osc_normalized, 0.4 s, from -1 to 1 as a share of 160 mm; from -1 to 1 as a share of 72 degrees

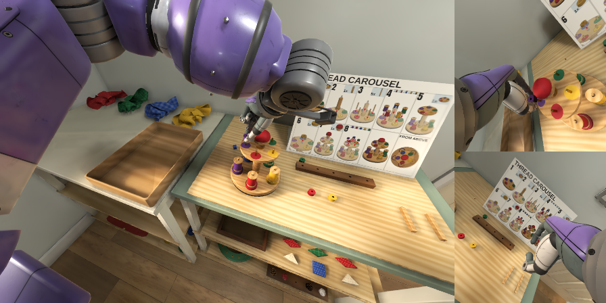R 534 -345 232, 0 0 -100, 99 17 0, 12, tips 17 28 106, 18 66 108, 6 43 74, -10 40 66. L 526 87 181, -7 35 -94, -97 -26 -3, 7, tips 15 -32 124, 16 -62 125, 6 -44 65, -10 -42 57. Base. Head 20 43. Camera 190 28 436, 69 24 -68, 33 -94 0

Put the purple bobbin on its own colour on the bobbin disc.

[0.000, 0.000, 0.000, 0.000, 0.000, 0.000, 0.74, 0.000, 0.000, 0.000, 0.000, 0.000, 0.000, 0.000, 0.000, 0.000, 0.000, 0.000, 0.000, 0.004, 0.002, -0.026, 0.007, 0.002, 0.000, 1.00, 0.000, 0.000, 0.000, 0.000, 0.000, 0.000, 0.000, 0.000, 0.000, 0.000, 0.000, 0.000, 0.000, 0.000, 0.000, 0.000, 0.000]
